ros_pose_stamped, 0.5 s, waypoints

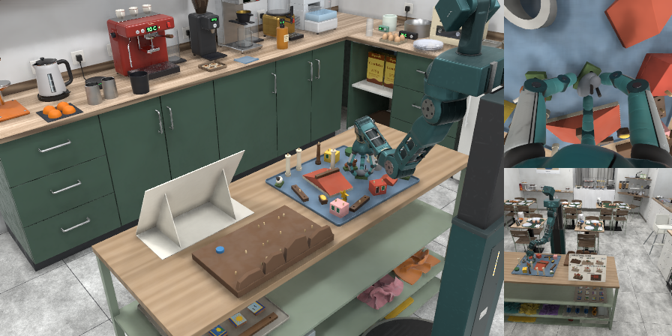R 511 -193 35, -7 9 -99, -56 82 12, 42, tips 0 -29 152, 25 14 152, -25 14 152. Base. Camera -636 1324 1111, 68 -54 -49, -64 -77 -4
pose: {position: {x: 0.5111, y: -0.1932, z: 0.0348}, orientation: {x: 0.296, y: -0.953, z: -0.055, w: 0.019}}
gripper: {position: 0.0416}
thumb: {thumb_x: 0.0000, thumb_y: -0.0293, thumb_z: 0.1523}
index: {index_x: 0.0251, index_y: 0.0145, index_z: 0.1523}
middle: {middle_x: -0.0251, middle_y: 0.0145, middle_z: 0.1523}
base: {forward: 0.0000, left: 0.0000, turn_left: 0.000}

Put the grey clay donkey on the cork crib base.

pose: {position: {x: 0.5109, y: -0.1931, z: 0.0350}, orientation: {x: 0.296, y: -0.953, z: -0.055, w: 0.019}}
gripper: {position: 0.0283}
thumb: {thumb_x: 0.0000, thumb_y: -0.0200, thumb_z: 0.1524}
index: {index_x: 0.0189, index_y: 0.0112, index_z: 0.1524}
middle: {middle_x: -0.0189, middle_y: 0.0112, middle_z: 0.1523}
